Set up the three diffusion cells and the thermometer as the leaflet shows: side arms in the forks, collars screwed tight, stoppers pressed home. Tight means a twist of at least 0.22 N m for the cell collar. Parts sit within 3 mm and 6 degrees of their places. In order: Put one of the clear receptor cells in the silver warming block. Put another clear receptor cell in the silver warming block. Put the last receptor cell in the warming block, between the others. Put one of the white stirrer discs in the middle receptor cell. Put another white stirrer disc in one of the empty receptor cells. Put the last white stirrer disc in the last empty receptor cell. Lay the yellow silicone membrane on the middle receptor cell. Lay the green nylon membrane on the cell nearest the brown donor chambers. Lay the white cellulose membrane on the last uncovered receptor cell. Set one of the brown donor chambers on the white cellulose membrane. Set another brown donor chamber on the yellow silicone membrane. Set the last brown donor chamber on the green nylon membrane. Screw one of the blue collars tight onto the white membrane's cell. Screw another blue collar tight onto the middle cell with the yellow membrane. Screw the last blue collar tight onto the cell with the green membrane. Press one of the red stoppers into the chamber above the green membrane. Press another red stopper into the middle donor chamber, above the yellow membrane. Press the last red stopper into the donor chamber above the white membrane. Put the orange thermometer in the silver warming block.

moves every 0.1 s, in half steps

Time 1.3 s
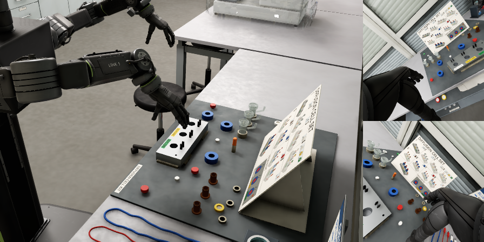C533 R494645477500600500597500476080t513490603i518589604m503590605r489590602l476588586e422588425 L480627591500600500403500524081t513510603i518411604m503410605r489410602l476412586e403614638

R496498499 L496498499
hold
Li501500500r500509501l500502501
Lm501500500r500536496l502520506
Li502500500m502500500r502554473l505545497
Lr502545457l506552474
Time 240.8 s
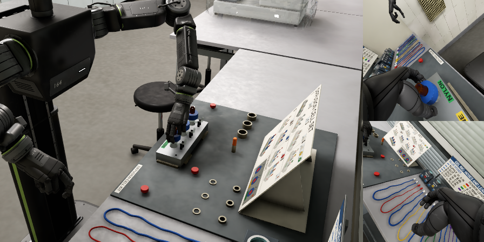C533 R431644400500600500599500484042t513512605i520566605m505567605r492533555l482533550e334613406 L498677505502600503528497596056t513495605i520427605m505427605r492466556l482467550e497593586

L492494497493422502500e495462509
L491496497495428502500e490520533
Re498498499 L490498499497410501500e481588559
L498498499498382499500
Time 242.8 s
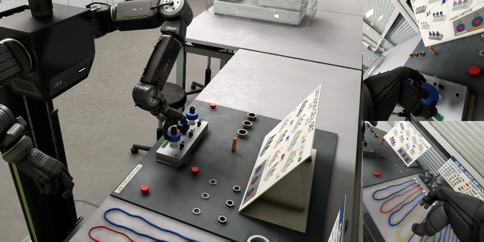C533 R431644399500600500599500484042t513512605i520566605m505567605r492533555l482533550e334613407 L498677505500600500417500445056t513495605i520427605m505426605r492467556l482467550e496582542

Lt499498500i500502500m500502500
Lt499496500i500505500m500505500
hold
Lt500496500i500505500m500505500
Lt500496500i500505500m500505500
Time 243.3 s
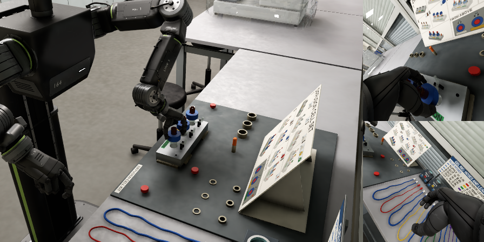C533 R431644399500600500599500484042t513512605i520566605m505567605r492533555l482533550e334613407 L498677505500600500417500445048t512492605i520432605m505431605r492467556l482467550e496581542

Lt500496500i500505500m500505500
Lt500501500i500505500m500505500
Lt500498500i499501500m500501500
Lt501488499i499504500m500504499r500500498l500500499
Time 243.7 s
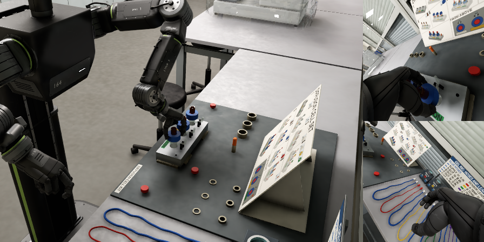C533 R431644399500600500599500484042t513512605i520566605m505567605r492533555l482533550e334613407 L498677505500600500417500445044t512492605i520436605m505436605r492467556l482467550e496581542

Lt502478497i499507499m500507498l500500498
L499500502500504500500t502476495i499510498m500510497r500500497l501500498
L499500502500538500500t502476495i499513498m500512497l501500498
L499500502500580500500m500513497r500500498l501500498e500474523
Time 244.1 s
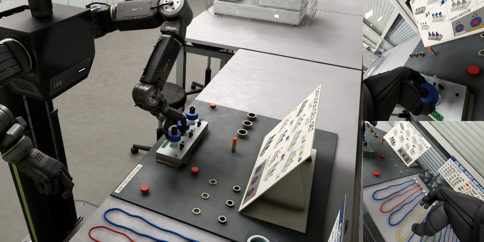C533 R431644399500600500599500484042t513512605i520566605m505567605r492533555l482533550e334613407 L498677505500600500415500448040t513488605i520436605m505435605r492467553l482467548e496581542

L499500502500616500500t501477495i499513497r500500498
L497500501499634502500r500500498l500500498e513488589
L496500501501642503500e520522635
L494500500499644502500r500500498l500500498e518550674
